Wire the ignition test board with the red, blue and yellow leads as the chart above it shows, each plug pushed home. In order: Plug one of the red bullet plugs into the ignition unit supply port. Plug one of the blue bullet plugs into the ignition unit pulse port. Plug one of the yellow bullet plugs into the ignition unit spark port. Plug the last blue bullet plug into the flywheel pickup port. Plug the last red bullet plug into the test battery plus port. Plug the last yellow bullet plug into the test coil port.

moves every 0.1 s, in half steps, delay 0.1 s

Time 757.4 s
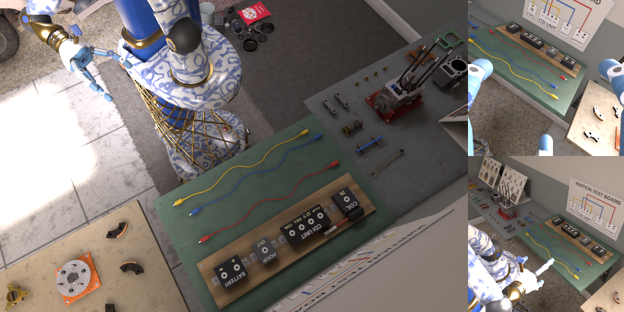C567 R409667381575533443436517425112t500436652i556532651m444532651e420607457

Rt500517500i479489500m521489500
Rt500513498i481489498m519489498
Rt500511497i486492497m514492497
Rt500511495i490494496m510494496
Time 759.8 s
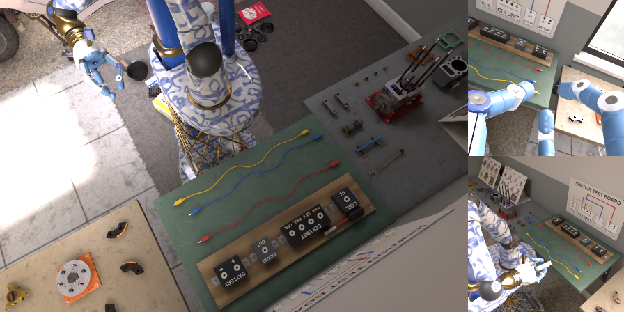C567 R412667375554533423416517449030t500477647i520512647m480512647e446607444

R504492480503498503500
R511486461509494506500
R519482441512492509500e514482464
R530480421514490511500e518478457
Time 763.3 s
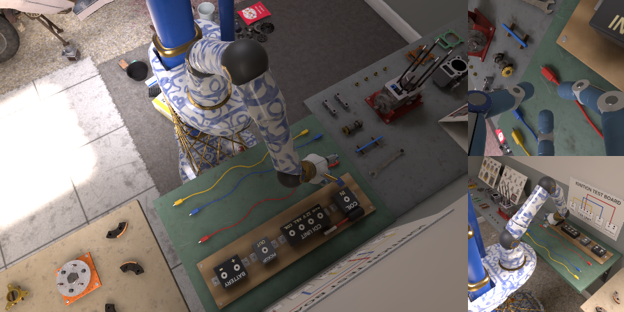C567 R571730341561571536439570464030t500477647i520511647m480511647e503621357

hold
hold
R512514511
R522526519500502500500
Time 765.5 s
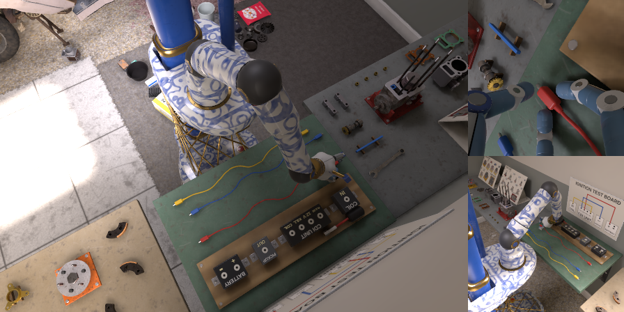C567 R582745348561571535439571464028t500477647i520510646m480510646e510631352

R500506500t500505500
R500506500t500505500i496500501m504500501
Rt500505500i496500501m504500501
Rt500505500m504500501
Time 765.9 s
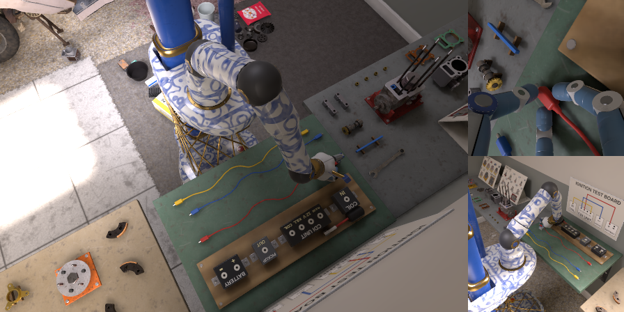C567 R582746348561571535439571464018t500483647i516506646m484507646e511631352

R502504502t500505500i496500501m504500501
Rt500505500i498501500m501502500
Rt500505500i500503500m500503500
Rt500502499i496501499m504500499
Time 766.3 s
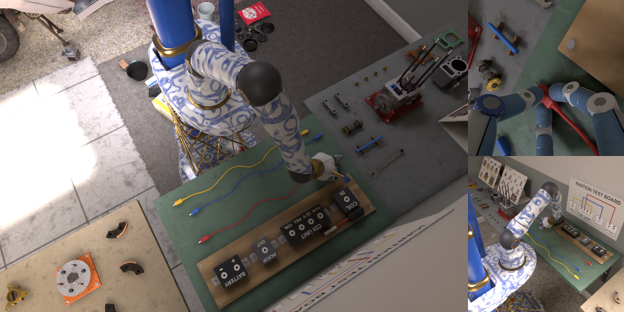C567 R582746348561571535439571464010t500488647i513505647m487505647e511632352

R500496500t500505496i490497496m510497496
R500490500t500509495i485494493m515493493
R500482500t500509495i485493492m515493492
R500478500t500506497i485494492m515494492
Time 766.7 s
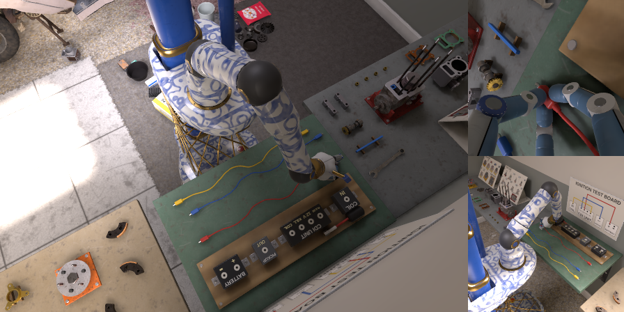C567 R582745348561571535439571464006t500492645i512505646m488505646e510631352

R500474500t500505497
R500472500i484494492
R500480500i484495492m516495492
Rt500504498
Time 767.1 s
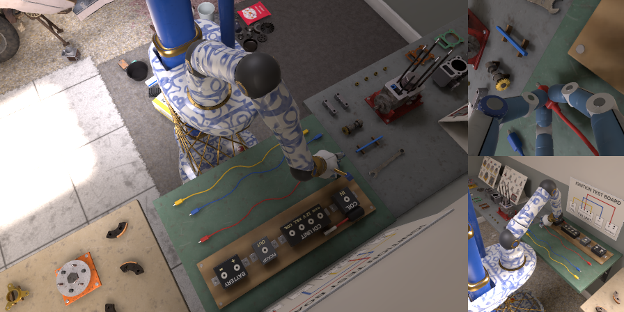C567 R582740348561571535439571464005t500493644i512504646m488504646e509627355

Rm516495491
hold
R498496500
R498480500i484496492m516496492
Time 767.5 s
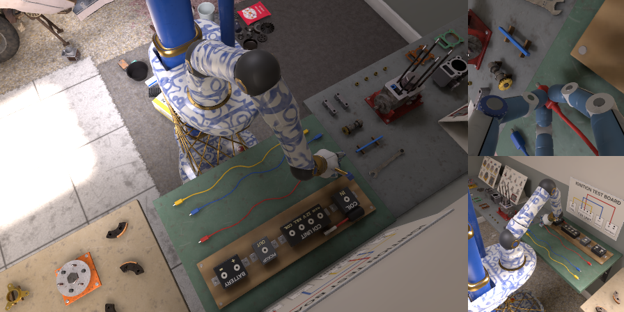C567 R582739348561571535439570464005t500493644i512504646m488504646e509627355

R497462497495498503500
R487456487485490513500
R479458477473484521500
R470462469465480527500
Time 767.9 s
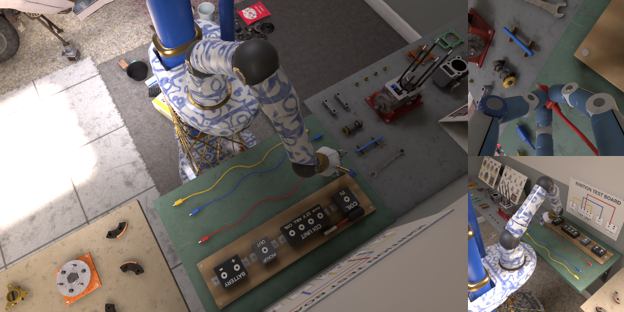C567 R581733347557575533437566459005t500493644i512504646m488504646e508622360

R467468466460478530500t500503498m516496491
R467472464458476532500
R467476464458476534500i484497491
R467478462458478534500t500503499m516497492
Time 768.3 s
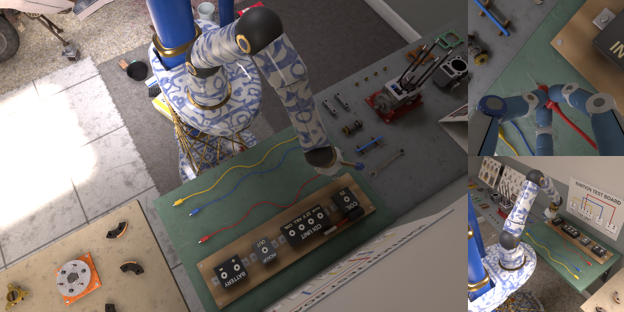C567 R573726339537591518435539435005t500493644i512504646m489504646e510614373

R470480460458478534500
R473482457456476533500
R476484454456476533500
R478488450458478534500i483497492m517497491
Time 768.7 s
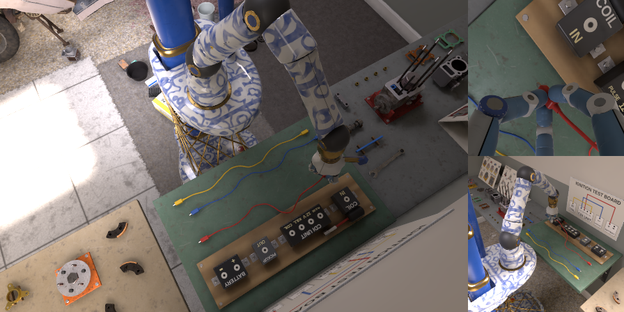C567 R566722330514599493442503418005t500493645i512505646m489505646e515611384

R479492446458478534500
R482496443456478533500t500502499
R484500441458478532500i483496491
R486502442461478528500
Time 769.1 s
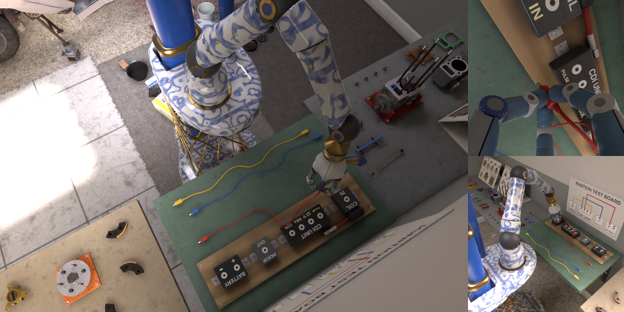C567 R561720318496594465459467415005t500493645i512505646m489505646e522614392

R486506444465482527500
R486512446470484522500
R487518446476488517500t500501500
R488522454483492511500
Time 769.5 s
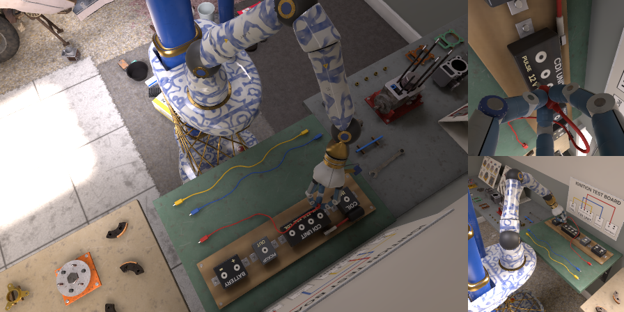C567 R558721306486581443479441422005t500493645i512505646m489505646e532621397

R489522465488494508500i482497491
R492514480
R498506491m518497491
hold
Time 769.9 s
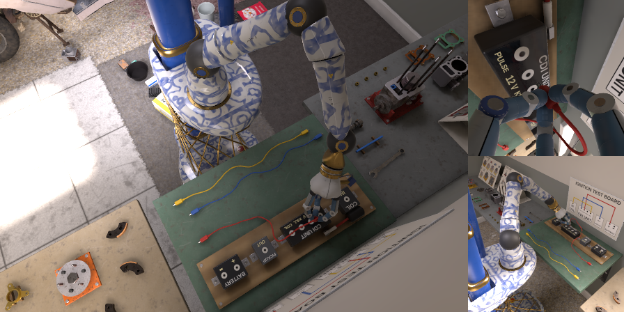C567 R556724298484575436486434426006t500493645i512505646m489505646e538628397

hold
R500504502
R499510504m518497490
R499516506
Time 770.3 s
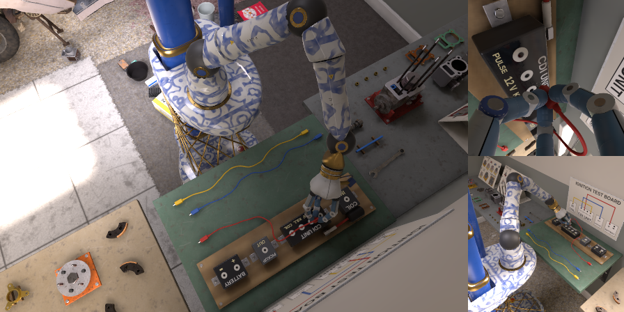C567 R556725298484575436486434426006t500493645i512505646m489505646e539628397

R497518505
R497514503
R500510502i482497490
R500508500
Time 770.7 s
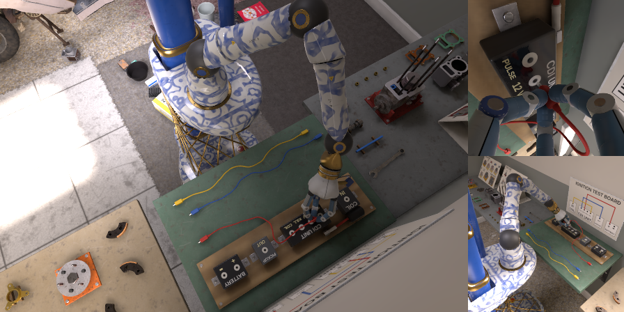C567 R556728299484575436486434427006t500493645i512505646m489505646e540630398

R500508500
R500510500
R500510500
R500508500
